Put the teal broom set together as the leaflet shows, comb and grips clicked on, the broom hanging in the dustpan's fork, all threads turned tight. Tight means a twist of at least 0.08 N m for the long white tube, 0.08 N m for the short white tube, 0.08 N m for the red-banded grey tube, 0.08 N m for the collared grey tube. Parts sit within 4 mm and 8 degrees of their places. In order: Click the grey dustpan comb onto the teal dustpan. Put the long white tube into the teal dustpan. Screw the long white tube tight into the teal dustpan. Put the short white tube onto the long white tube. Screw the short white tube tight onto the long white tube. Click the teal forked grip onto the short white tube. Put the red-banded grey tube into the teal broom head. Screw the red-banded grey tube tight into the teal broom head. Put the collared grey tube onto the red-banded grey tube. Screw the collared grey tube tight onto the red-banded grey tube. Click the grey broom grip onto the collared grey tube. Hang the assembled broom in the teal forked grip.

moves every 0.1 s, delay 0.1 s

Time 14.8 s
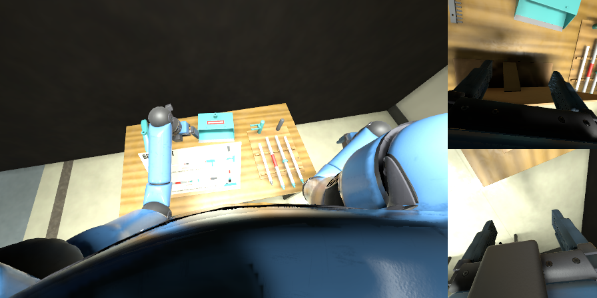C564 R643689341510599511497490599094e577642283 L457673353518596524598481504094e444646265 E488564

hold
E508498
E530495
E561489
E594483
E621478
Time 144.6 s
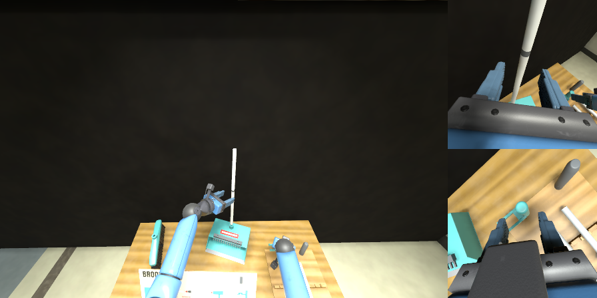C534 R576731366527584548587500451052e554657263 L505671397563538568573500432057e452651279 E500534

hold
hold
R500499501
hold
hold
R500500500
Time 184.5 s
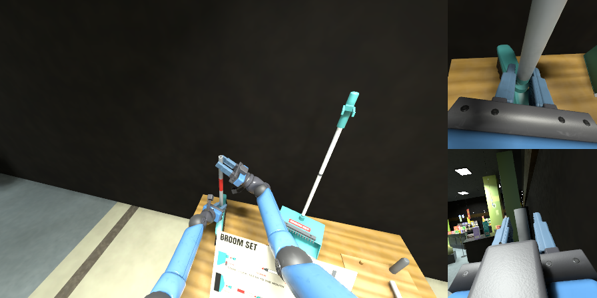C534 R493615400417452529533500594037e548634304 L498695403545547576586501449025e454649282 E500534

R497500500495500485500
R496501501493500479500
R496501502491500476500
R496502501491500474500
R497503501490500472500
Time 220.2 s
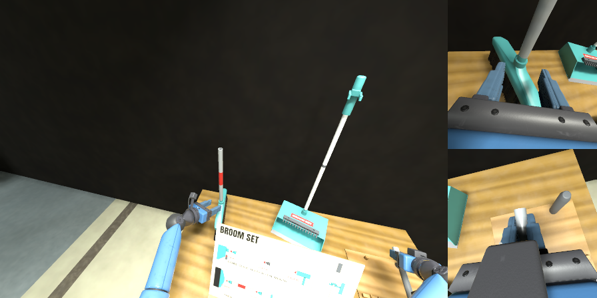C534 R665677334528571565594493466018e581653257 L489679391563538567576485437056e447654271 E500534

R467447527513502493500
R466447526513502494500
R466448526514502494500
R464449526516503495500
R461452526518504497500
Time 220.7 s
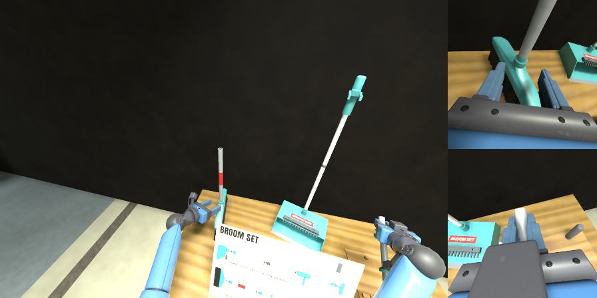C534 R645645350541546579591491459018e568657256 L489679391563538567576486437056e447654271 E500534

R457455525520505500500
R454460523522505503500
R453466520521504504500
R455473516519503505500
R463481511516501505500
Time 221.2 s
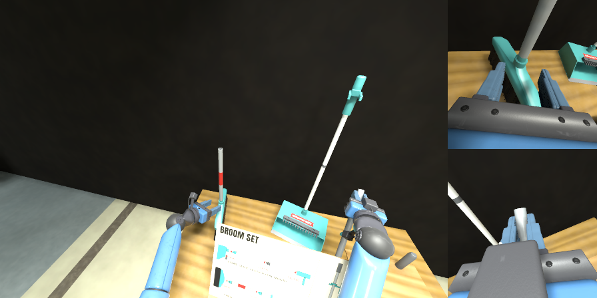C534 R620623362548515587586512450018e559658253 L489679391563538567576486437056e447654271 E500534

R473488506511500504500
R486493503505500503500
R496498501
hold
hold
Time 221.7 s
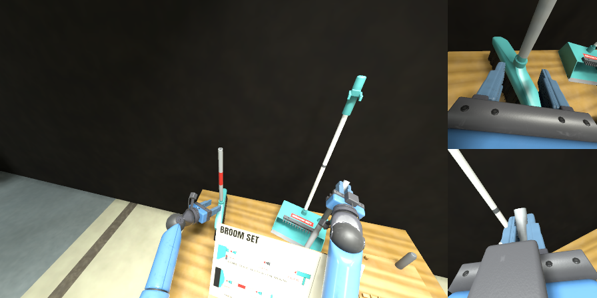C534 R610618365548506588585523452017e557659252 L489679391563538567576486437056e447654271 E500534

hold
R500498500 L500498500
R500494500e500495499 L500494500e500495500
R500490499e499490498 L500490500e500490500
R500488499e499486498 L500487499e500486500
R500485500e499484499 L500485499e500484500
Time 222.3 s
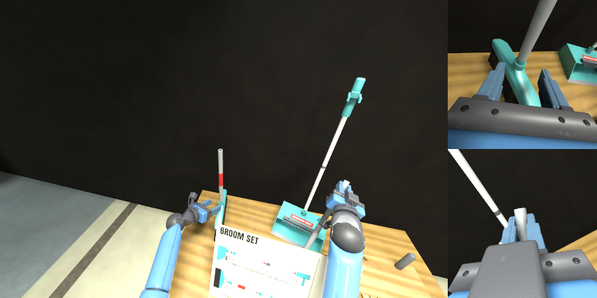C534 R611618365548506588585523452017e557658251 L489679391563538567576486437056e447653271 E500534

R500481500e500481499 L500481500e500481500
R500477500e500480500 L500478500e500480500
R500474500e501479502 L500475500e500479500
R500474500e501479502 L500474500e500479500
R499477500e500479500 L500477500e500479500
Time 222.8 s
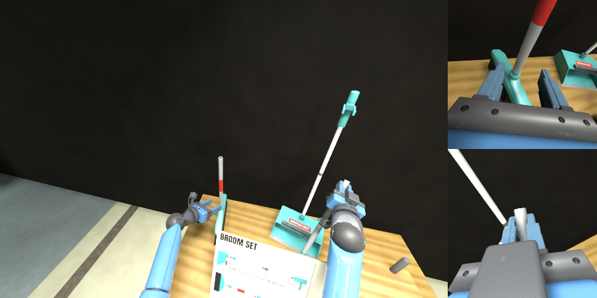C534 R611617365548506588585523452017e557658252 L489678390563538567576486437056e447654271 E500534

R499479500e500479499 L500478500e500479500
R500479500e500479499 L500479500e500479500
R500479499e500480499 L500479500e500479500
R500479499e500480499 L500479500e500480500
R500479500e500480500 L500479499e500480500
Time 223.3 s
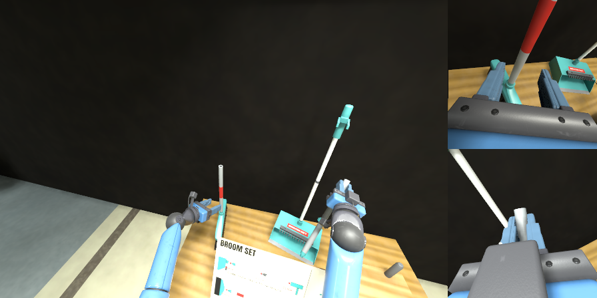C534 R610617365548506588585523452017e557657252 L489677391563538567576486437056e447653271 E500534

R500480500e500480499 L500480499e500480500
R500479500e500480500 L500479500e500480500
R500479500e500480500 L500479500e500480500
R500480500e500480499 L500480500e500480500
R500479500e500480499 L500480500e500480500
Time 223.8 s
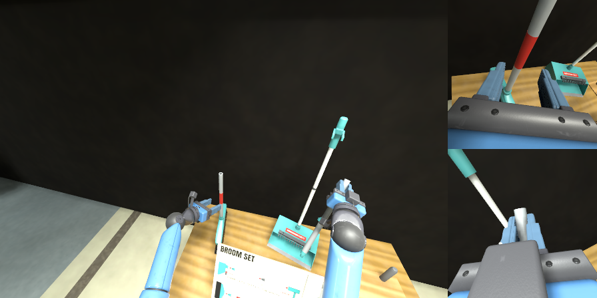C534 R610616365548506588585523452017e557657252 L489677390563538567576486437056e447653271 E500534

R500479499e500480499 L500479500e500480500
R500480499e500480499 L500480500e500480500
R500480500e500480499 L500479500e500480500
R500480500e500480499 L500479500e500480500
R500480500e500480499 L500481500e500480500
